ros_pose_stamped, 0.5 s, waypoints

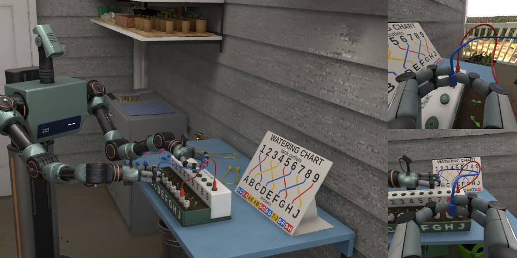R 771 -42 202, 49 87 -11, 87 -49 0, 6, tips 0 -13 129, 12 9 130, -12 11 130. L 817 150 187, 97 -13 -19, -14 -99 -7, 6, tips 0 13 129, 12 -10 130, -12 -10 131. Base. Camera 1854 -1238 842, -59 76 -28, 78 62 2
right_pose: {position: {x: 0.7707, y: -0.0419, z: 0.2017}, orientation: {x: -0.645, y: -0.375, z: -0.575, w: 0.337}}
right_gripper: {position: 0.0061}
right_thumb: {thumb_x: 0.0000, thumb_y: -0.0132, thumb_z: 0.1291}
right_index: {index_x: 0.0115, index_y: 0.0093, index_z: 0.1301}
right_middle: {middle_x: -0.0115, middle_y: 0.0108, middle_z: 0.1305}
left_pose: {position: {x: 0.8169, y: 0.1502, z: 0.1868}, orientation: {x: 0.769, y: -0.077, z: 0.635, w: 0.019}}
left_gripper: {position: 0.0058}
left_thumb: {thumb_x: 0.0000, thumb_y: 0.0130, thumb_z: 0.1286}
left_index: {index_x: 0.0115, index_y: -0.0099, index_z: 0.1296}
left_middle: {middle_x: -0.0115, middle_y: -0.0099, middle_z: 0.1305}
base: {forward: 0.0000, left: 0.0000, turn_left: 0.000}

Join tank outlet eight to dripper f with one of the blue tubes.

right_pose: {position: {x: 0.7862, y: -0.0377, z: 0.1427}, orientation: {x: -0.632, y: -0.325, z: -0.653, w: 0.262}}
right_gripper: {position: 0.0000}
right_thumb: {thumb_x: 0.0000, thumb_y: 0.0000, thumb_z: 0.1208}
right_index: {index_x: 0.0115, index_y: -0.0015, index_z: 0.1239}
right_middle: {middle_x: -0.0115, middle_y: -0.0007, middle_z: 0.1240}
left_pose: {position: {x: 0.8599, y: 0.1466, z: 0.1701}, orientation: {x: 0.769, y: -0.078, z: 0.635, w: 0.003}}
left_gripper: {position: 0.0000}
left_thumb: {thumb_x: 0.0000, thumb_y: 0.0005, thumb_z: 0.1206}
left_index: {index_x: 0.0115, index_y: -0.0002, index_z: 0.1238}
left_middle: {middle_x: -0.0115, middle_y: 0.0024, middle_z: 0.1238}
base: {forward: 0.0000, left: 0.0001, turn_left: 0.000}
